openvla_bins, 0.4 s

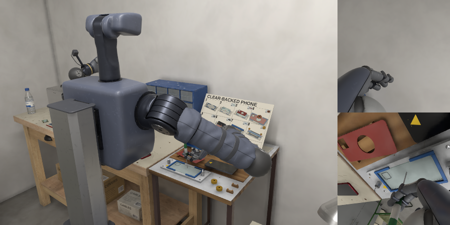R 81 164 1301, -95 -11 29, 0 94 33, 49, tips 15 13 124, 25 76 125, 4 78 125, -10 43 56, -22 41 51. L -286 -291 1448, 97 -25 7, 18 44 -88, 96, tips 15 12 123, 21 -106 124, 4 -106 125, -13 -107 122, -28 -104 102. Base. Camera 701, -4 -95 -32

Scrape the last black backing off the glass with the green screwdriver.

117 126 135 128 128 128 90 128 128 128 128 128 128 128 128 128 128 128 128 128 128 128 128 128 128 128 128 128 255 128 128 128 128 128 128 128 128 128 128 128 128 128 128 128 128 128 128
